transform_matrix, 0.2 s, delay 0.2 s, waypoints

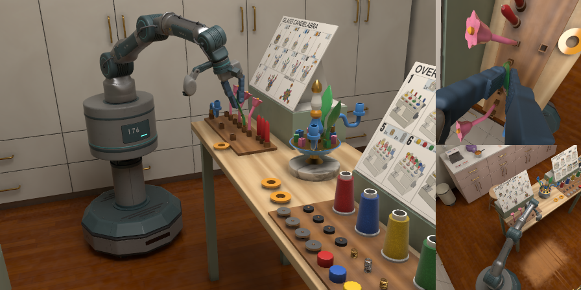R 800 93 883, 12 29 -95, -32 -89 -32, 7. Base. Camera 2015 -895 1330, -75 55 -36, 61 79 -5
matrix: 0.941 -0.317 0.116 0.800 -0.337 -0.895 0.293 0.093 0.011 -0.315 -0.949 0.883; gripper: 0.007
base: 0.000 0.000 0.000

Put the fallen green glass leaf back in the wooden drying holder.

matrix: 0.941 -0.320 0.107 0.800 -0.338 -0.894 0.295 0.093 0.001 -0.314 -0.949 0.881; gripper: 0.000
